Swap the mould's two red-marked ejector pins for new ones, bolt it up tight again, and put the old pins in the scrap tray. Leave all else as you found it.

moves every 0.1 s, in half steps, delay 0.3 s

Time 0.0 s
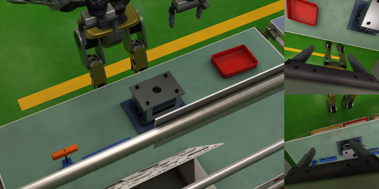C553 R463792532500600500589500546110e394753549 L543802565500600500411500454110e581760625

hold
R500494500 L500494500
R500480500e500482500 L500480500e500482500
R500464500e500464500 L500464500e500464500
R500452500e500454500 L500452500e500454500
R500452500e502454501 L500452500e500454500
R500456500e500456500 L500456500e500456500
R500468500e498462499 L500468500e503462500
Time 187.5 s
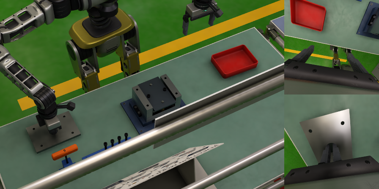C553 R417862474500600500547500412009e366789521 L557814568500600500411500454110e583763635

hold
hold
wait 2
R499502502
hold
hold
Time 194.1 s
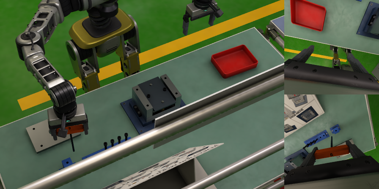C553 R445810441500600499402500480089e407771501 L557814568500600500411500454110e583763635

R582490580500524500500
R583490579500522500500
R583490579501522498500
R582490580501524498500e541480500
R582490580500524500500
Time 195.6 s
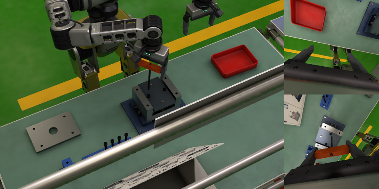C553 R510803503500600500410499544089e440761506 L557814568500600500411500454110e583763635

R504502501
hold
hold
hold
hold
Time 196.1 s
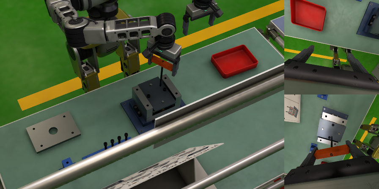C553 R519806508500600501415500553089e448762508 L557814568500600500411500454110e583763635

hold
R508504499499500502500
R514506499
R517508498
R515508497
R511508499
R506508499
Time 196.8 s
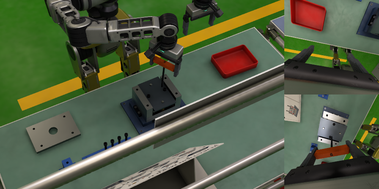C553 R521806508500600500415499553089e450762509 L557814568500600500411500454110e583763635

R503506500
hold
R500506500
R500510500
R500508500
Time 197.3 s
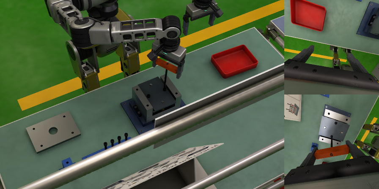C553 R523808507500600500415500553089e452763510 L557814568500600500411500454110e583763635

hold
hold
hold
R500500500499478502500
R500500500499452502500
R499500502500422500500
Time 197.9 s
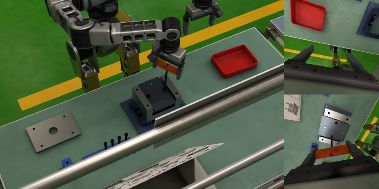C553 R524810507500600500415500553089e452764509 L557814568500600500411500454110e583763635

R497498500500400500500
R500498500500392503500
R500500500500390503500
R499500502500388503500
R497498500500388500500
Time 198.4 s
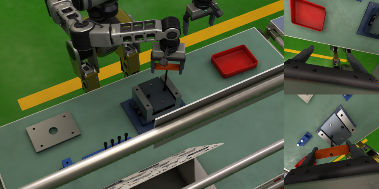C553 R524810508500600500400500494089e452765509 L557814568500600500411500454110e583763635

R497498500502390501500
R498500499502390501500
R498500499502388501500
R497500500500388500500
R497500500499388502500e500500500
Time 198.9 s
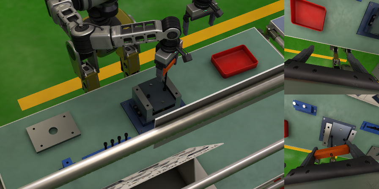C553 R524810508500600500453500412089e453768508 L557814568500600500411500454110e583763635

R498500499499388502500
R498500499500388503500
R498498499502390501500
R498500499500390500500
R498500499500388500500
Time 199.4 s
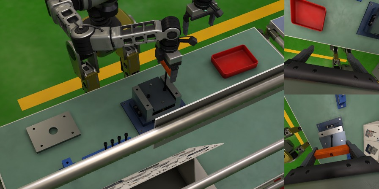C553 R523810508500600500551500414089e453769508 L557814568500600500411500454110e583763635

R500498500499388502500
R500498500500388503500
R500500500500390503500
R498500499502390501500
R498500499502388501500
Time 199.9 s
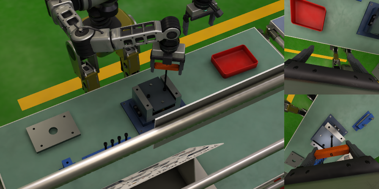C553 R523810508500600500600500499089e453771507 L557814568500600500411500454110e583763635

R498500499502388501500
R500500500502388501500
R500500500500396503500
R500500500499434502500
hold
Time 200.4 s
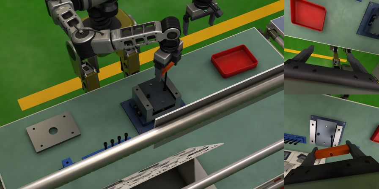C553 R523810507500600500553500584089e453773507 L557814568500600500411500454110e583763635

R498500499500496500500
hold
hold
R500490500499508502500
R500484500499520502500
